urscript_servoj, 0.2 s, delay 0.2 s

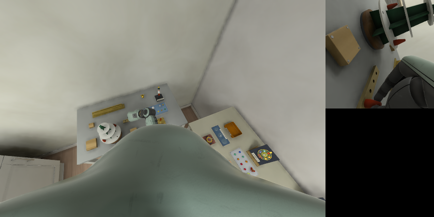R joints -14 0 93 45 -67 -112, 513 250 842, 51 20 -84, -28 96 6, 0, tips 19 41 148, 22 68 150, 8 53 88, -13 49 78. Torso joints 755. Base. Camera 96 0 1718, 49 0 -87, -1 -100 0
servoj([-0.2413, -0.0079, 1.6152, 0.7926, -1.1744, -1.9500])
rq_move(254)
set_thumb([0.019, 0.041, 0.148])
set_index([0.022, 0.068, 0.150])
set_middle([0.008, 0.053, 0.088])
set_ring([-0.013, 0.049, 0.078])
set_torso([0.755])
set_base([0.000, 0.000, 0.0000])

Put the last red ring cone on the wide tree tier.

servoj([-0.2415, -0.0082, 1.6343, 0.7869, -1.1873, -1.9354])
rq_move(255)
set_thumb([0.020, 0.050, 0.145])
set_index([0.024, 0.059, 0.147])
set_middle([0.008, 0.053, 0.081])
set_ring([-0.013, 0.049, 0.073])
set_base([0.000, 0.000, 0.0003])
